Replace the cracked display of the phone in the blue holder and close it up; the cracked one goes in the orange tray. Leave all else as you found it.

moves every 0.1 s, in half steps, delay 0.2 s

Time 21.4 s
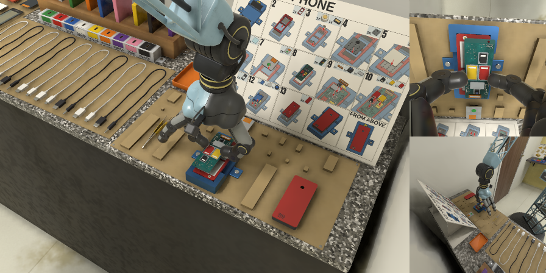C546 R504657395501600500414501552029t500473658i530610667m500525660r470611667e447508333

R436502533501500503500
R436502533
R440504531
R454518524
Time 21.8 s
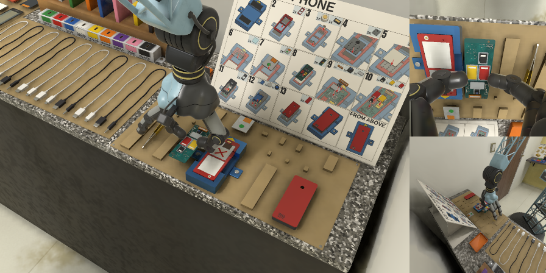C546 R492657402501600500414500552029t500473658i530610667m500525660r470611667e444505337

R474532513
R489532505
R496522502
hold
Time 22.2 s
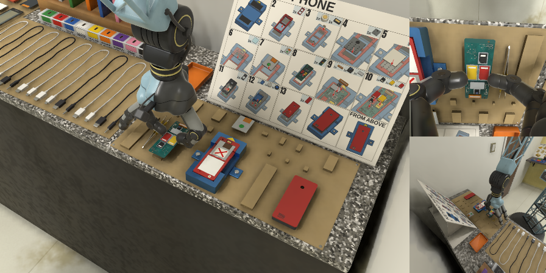C546 R482662407500600500415500552029t500473658i530611667m500525660r470611667e442505343

R500504500
hold
hold
R501500498501500498500
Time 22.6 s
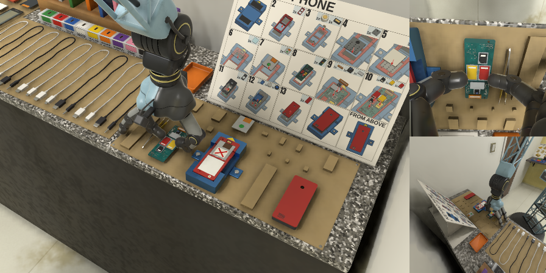C546 R482664407500600501414499552029t500473658i530611667m500525660r470611667e442506344

Rt500501500m500499500
R500500500t500499500m500501500
hold
Rt500498500m500502500
Rt500498500m500502500
Rt500498500m500503500
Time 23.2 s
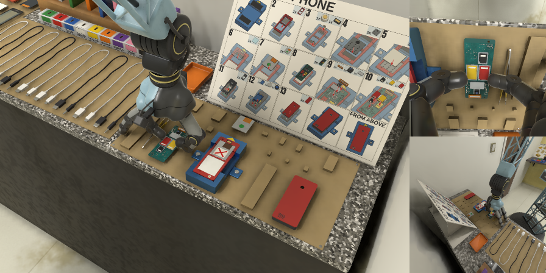C546 R482664407500600501414500552032t500471658i530611667m500526660r470611667e442506344

hold
Rm500502500
R500498500i500505497r500504497
R500496500i500509494r500509494
R500490500i500510493m500499500r500511492
R501484498i500508493r500509493
R513470495i500506495
